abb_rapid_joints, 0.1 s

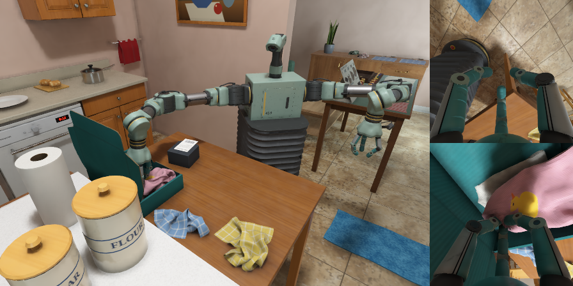R joints 103 76 -99 65 -126 106 60, 450 -669 87, 10 -10 -99, 25 97 -7, 2, tips 0 -6 146, 11 7 141, -5 8 147. L joints 104 55 -92 114 -119 118 50, 434 277 130, 0 1 -100, 86 50 0, 36, tips 0 26 146, 23 -13 147, -23 -13 147. Torso joints 254. Base. Camera 1279 -454 710, -86 9 -50, 11 99 -1
T_ROB_R: MoveAbsJ [103.2,76.0,-99.4,65.4,-126.3,105.8,60.0], vmax, fine, tool0;
T_ROB_R: g_MoveTo 2.2;
T_ROB_R: Set_thumb [0.0,-5.5,146.3];
T_ROB_R: Set_index [10.9,6.5,140.6];
T_ROB_R: Set_middle [-5.1,7.5,147.1];
T_ROB_L: MoveAbsJ [104.0,55.3,-91.5,114.5,-118.6,118.2,49.9], vmax, fine, tool0;
T_ROB_L: g_MoveTo 36.4;
T_ROB_L: Set_thumb [0.0,25.8,146.4];
T_ROB_L: Set_index [23.0,-13.4,146.8];
T_ROB_L: Set_middle [-22.8,-12.9,146.5];
Set_torso [253.6];
Set_base [0.0,0.0,0.0];

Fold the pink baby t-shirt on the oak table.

T_ROB_R: MoveAbsJ [106.9,79.0,-98.8,72.5,-130.6,108.8,62.4], vmax, fine, tool0;
T_ROB_R: g_MoveTo 30.7;
T_ROB_R: Set_thumb [0.0,24.3,124.1];
T_ROB_R: Set_index [-10.3,-6.3,124.9];
T_ROB_R: Set_middle [29.5,-16.8,111.4];
T_ROB_L: MoveAbsJ [104.0,55.4,-91.5,114.5,-118.6,118.2,49.9], vmax, fine, tool0;
T_ROB_L: g_MoveTo 36.8;
T_ROB_L: Set_thumb [0.0,25.9,146.4];
T_ROB_L: Set_index [23.8,-13.9,146.8];
T_ROB_L: Set_middle [-23.0,-13.2,146.7];
